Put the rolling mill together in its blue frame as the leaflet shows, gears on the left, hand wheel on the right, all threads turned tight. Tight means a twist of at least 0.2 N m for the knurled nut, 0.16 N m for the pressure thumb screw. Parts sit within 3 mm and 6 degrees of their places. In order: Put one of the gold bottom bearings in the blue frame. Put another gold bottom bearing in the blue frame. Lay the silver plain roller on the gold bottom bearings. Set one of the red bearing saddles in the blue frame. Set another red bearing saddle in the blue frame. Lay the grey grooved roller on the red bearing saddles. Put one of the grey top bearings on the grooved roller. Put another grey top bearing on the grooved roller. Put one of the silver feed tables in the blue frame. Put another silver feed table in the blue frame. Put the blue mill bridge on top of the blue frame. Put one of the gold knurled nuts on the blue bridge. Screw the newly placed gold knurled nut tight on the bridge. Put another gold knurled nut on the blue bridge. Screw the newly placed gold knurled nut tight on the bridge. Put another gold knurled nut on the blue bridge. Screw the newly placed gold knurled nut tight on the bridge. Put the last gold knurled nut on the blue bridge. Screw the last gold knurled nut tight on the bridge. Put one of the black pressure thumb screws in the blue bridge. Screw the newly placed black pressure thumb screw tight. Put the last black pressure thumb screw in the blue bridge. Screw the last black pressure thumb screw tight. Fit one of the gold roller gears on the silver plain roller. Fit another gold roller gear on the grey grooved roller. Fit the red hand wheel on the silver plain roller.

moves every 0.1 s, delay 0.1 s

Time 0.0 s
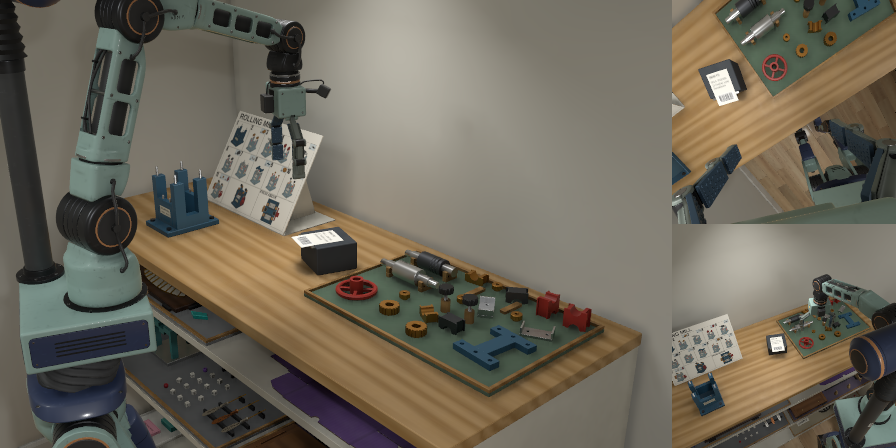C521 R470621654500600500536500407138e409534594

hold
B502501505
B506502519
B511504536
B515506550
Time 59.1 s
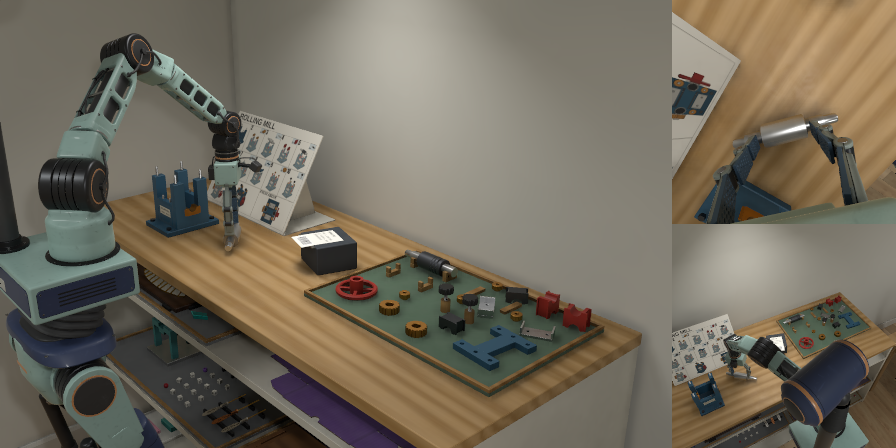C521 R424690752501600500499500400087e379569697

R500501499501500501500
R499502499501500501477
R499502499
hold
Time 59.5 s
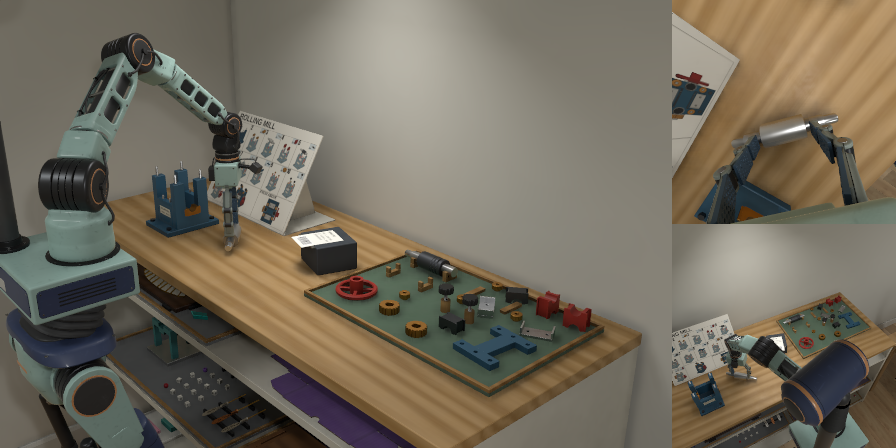C521 R424690752500600501500501400084e379568697

hold
hold
hold
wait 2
R500492500
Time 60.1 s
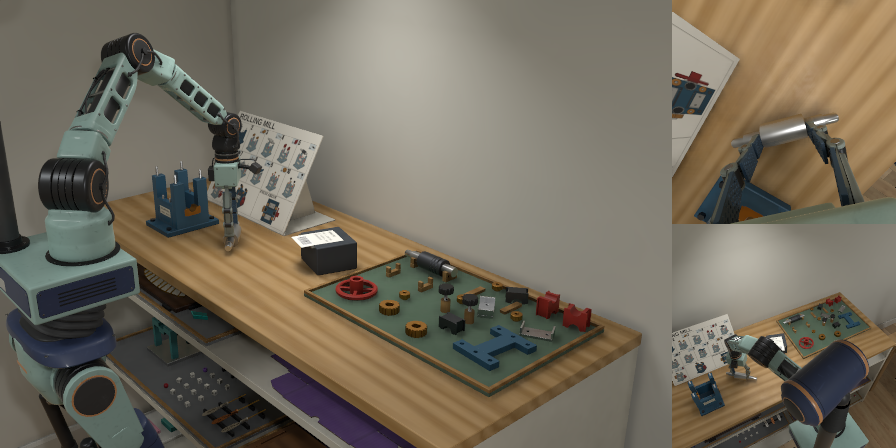C521 R424690752500600501499501400074e379568697

R500481500
R501460501
R500440501
R499432502501499499500
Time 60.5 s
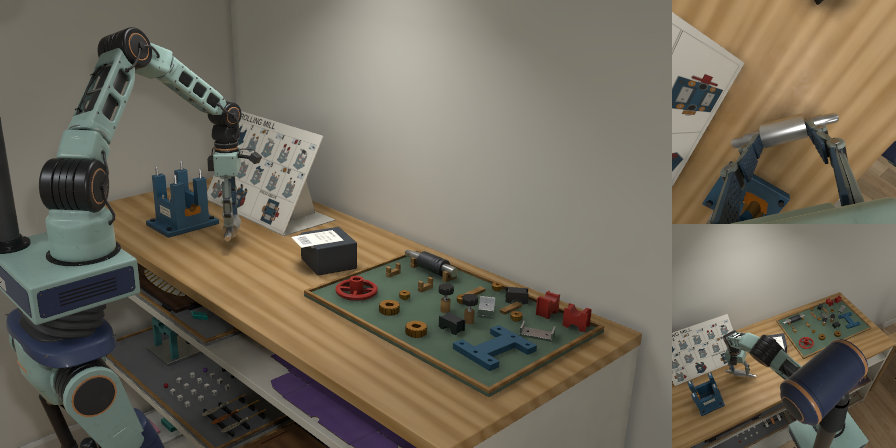C521 R424680752500600500499500400074e378565694

R497432503
R490435509500495500500
R482439516500491500500
R472448525501486500500
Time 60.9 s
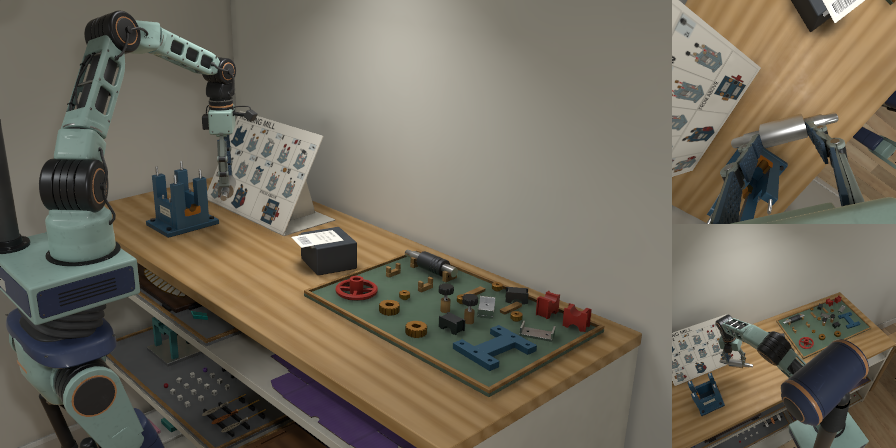C521 R420649755500600500507500400074e374554685

R463457531501482500500
R457469536500480500500
R454481539500478500500
R453496540501477500500
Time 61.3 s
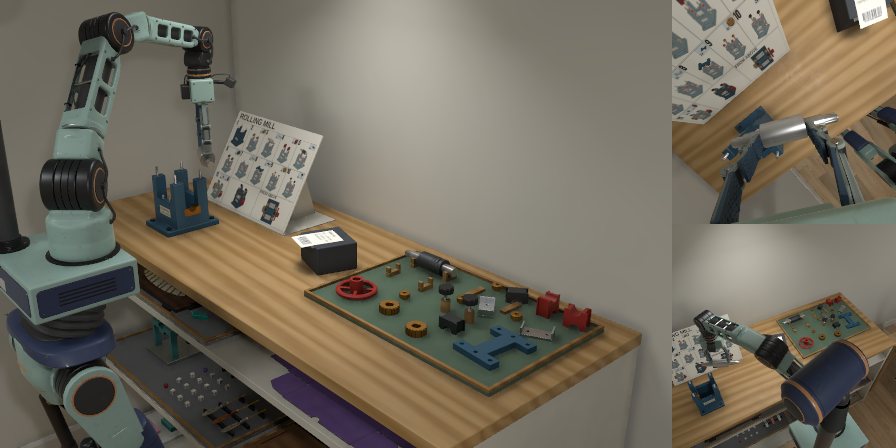C521 R402636770500600499537499407074e370558689

R454507538501478500500e487527525
R462514532501481500500
R472517524501486500500
R484516513501492501500
